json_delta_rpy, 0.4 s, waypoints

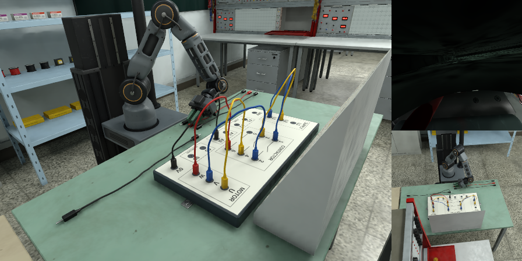R 319 58 22, 0 -87 -50, 100 -1 0, 12. Base. Camera 906 -589 431, -59 66 -46, 76 64 -5

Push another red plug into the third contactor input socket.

{"arm": {"position": {"x": 6.5, "y": 1.4, "z": 35.0}, "rotation": {"roll": 8.5, "pitch": -0.2, "yaw": -7.9}, "grip": 0.00}}
